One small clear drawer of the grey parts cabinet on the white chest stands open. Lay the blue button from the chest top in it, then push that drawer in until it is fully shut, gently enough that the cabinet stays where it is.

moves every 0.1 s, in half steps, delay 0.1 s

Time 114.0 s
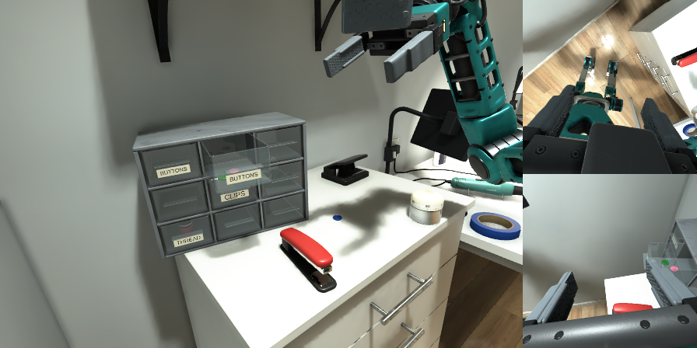C522 R533504347420541456449492586094e608548368 L512497270500600500519500598094e535457201

hold
R497504505499506497500
R493510512497516494500
R490516519494526490500
R487520525491530486500
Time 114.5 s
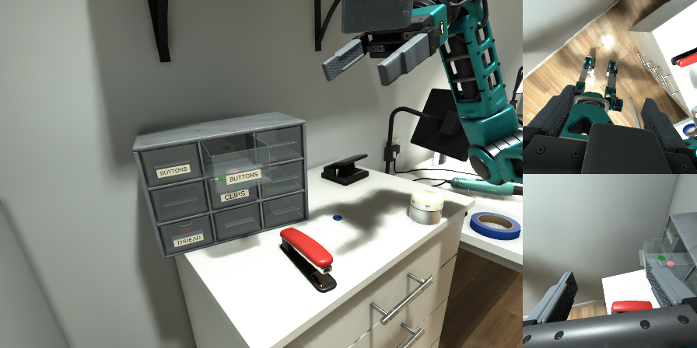C522 R532505349418543462456496590094e608548368 L512497270500600500519500598094e535457201

R488524527491532486500
R489528530492534485500
R490530531494534486500
R490534531494534486500
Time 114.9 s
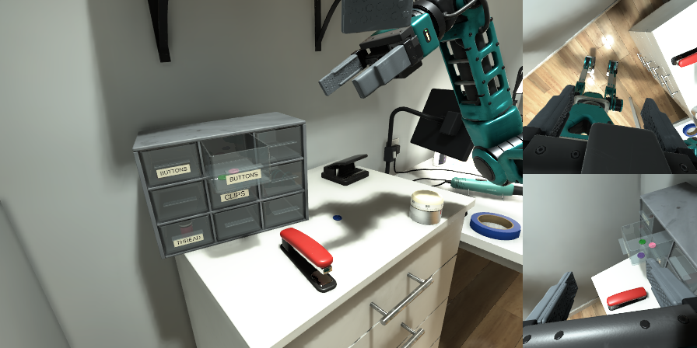C522 R529511356416550480480505598094e610548368 L512497270500600500519500598094e535457201

R492538532494532486500
R496540534494532486460
R497544535494534486460
R499546536494534486460
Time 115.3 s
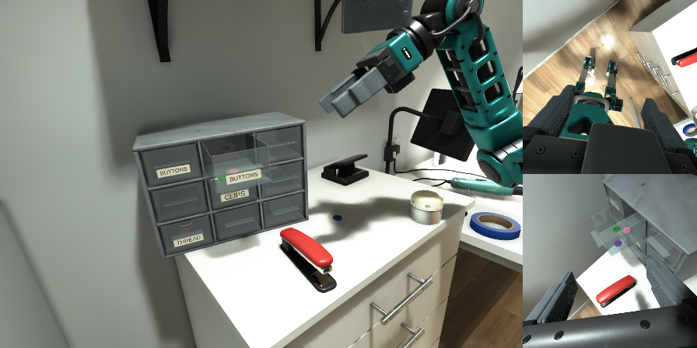C522 R528520363419559499506511599091e612549367 L512497270500600500519500598094e535457201

R501550537495534484460
R502554535497534485464
R505558537497534485500
R509560539497534485500e520504492
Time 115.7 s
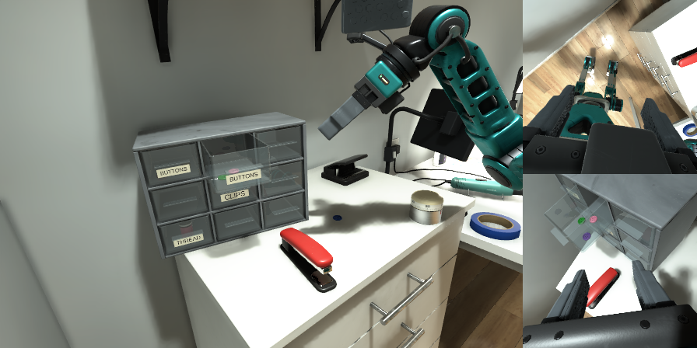C522 R528530370427567515530512595060e614550366 L512497270500600500519500598094e535457201

R512566538499534486500e521504491
R514570537500534487500e520510488
R519574537499534488500e519514485
R522580536499534488500e522514484
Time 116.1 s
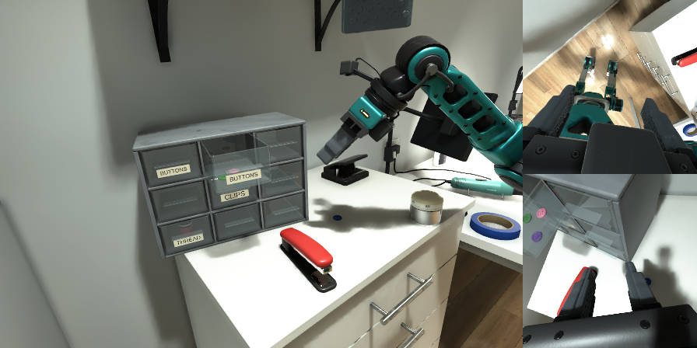C522 R531546380443575533558508581042e618552364 L512497270500600500519500598094e535457201

R527584535499534488500e525516482
R533586531501534489500
R534580525503530490500
R531568519504524493500
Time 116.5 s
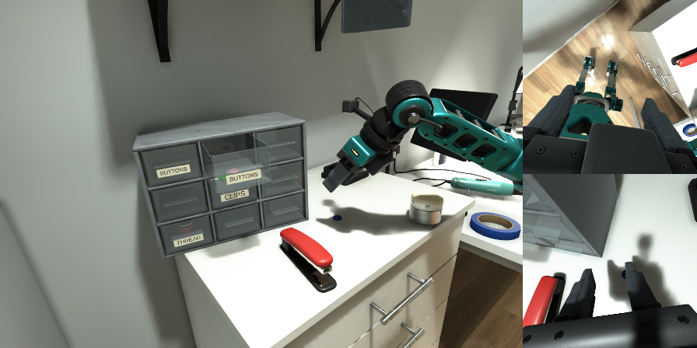C522 R537565387460579546577503563042e624555359 L512497270500600500519500598094e535457201

R521544511502516496500
R509516505
hold
R500500500
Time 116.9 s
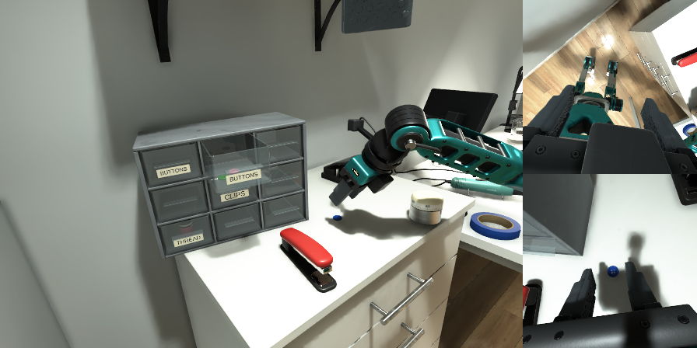C522 R541573389466579550583500556042e627558356 L512497270500600500519500598094e535457201

hold
R495512504
R491530513
R489540517
R490538515
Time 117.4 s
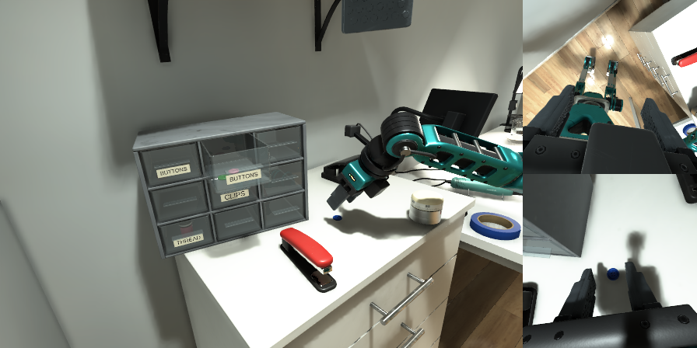C522 R540577391466580550583500556042e627558356 L512497270500600500519500598094e535457201

R493530510
R494524506e502496501
R497520505
R498516504
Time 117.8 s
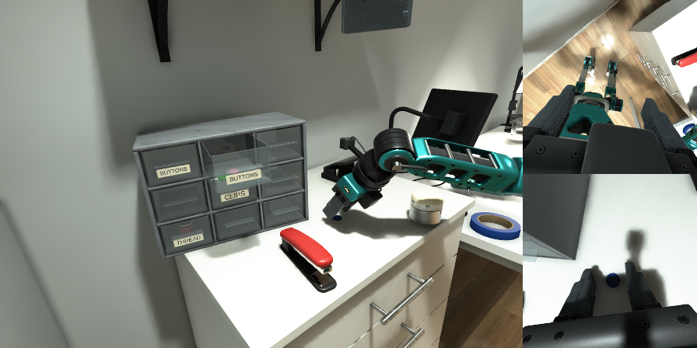C522 R538584393466580550583500556042e627559355 L512497270500600500519500598094e535457201

R499510502
R499504502
hold
R500500500500500500460
R500500500500500500460
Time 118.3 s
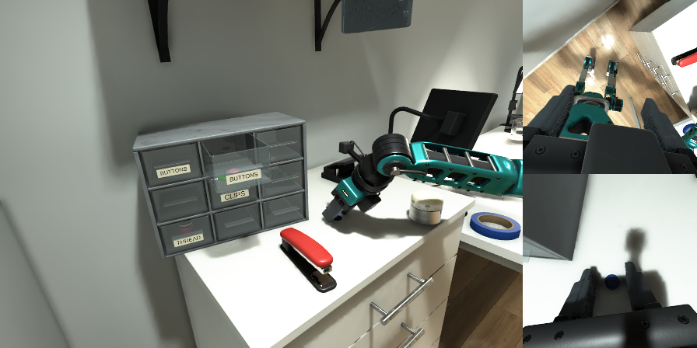C522 R538586394466579550583500556042e627559355 L512497270500600500519500598094e535457201

R500500500500500500460
R500500500500500500462
hold
hold
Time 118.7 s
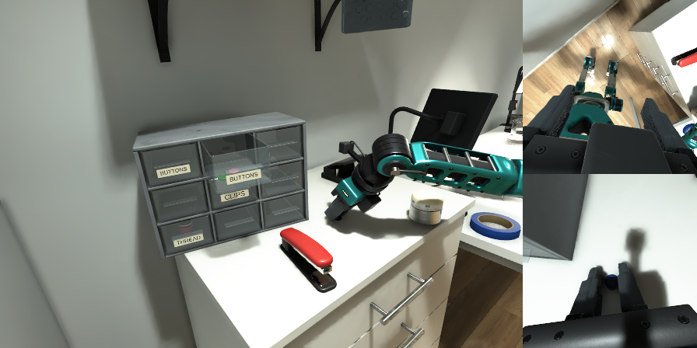C522 R538586394466579550583500556022e627559355 L512497270500600500519500598094e535457201

hold
hold
R501478498
R500454496
R496434491498502499500
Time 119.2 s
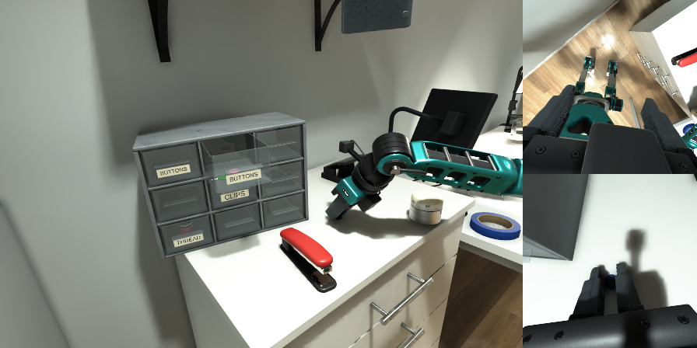C522 R538584394466579550583500556020e627559356 L512497270500600500519500598094e535457201

R493420487496504500500
R484412483495504502500
R474410477495506502500
R467412473495506502500
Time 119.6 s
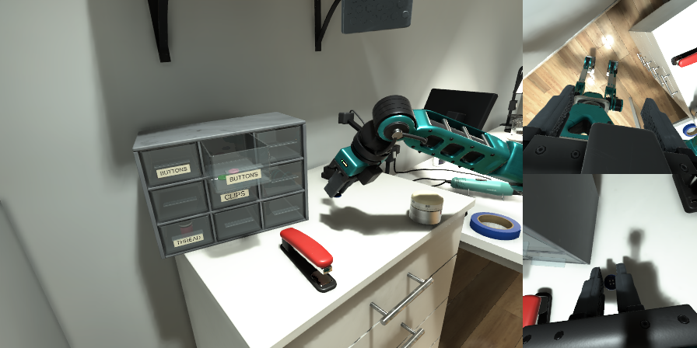C522 R536567391466580549584502554020e621554361 L512497270500600500519500598094e535457201

R462414473496506500500
R458416473496506500500
R451418472496508500500
R448422470496508500500
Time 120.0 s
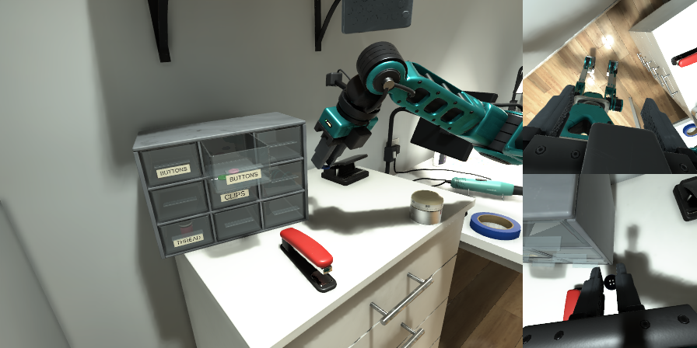C522 R528547385468582547587505550020e609537371 L512497270500600500519500598094e535457201

R443426470497506501500
R437432469498508499500e442382494
R434438467499508497500
R426446468499508497500
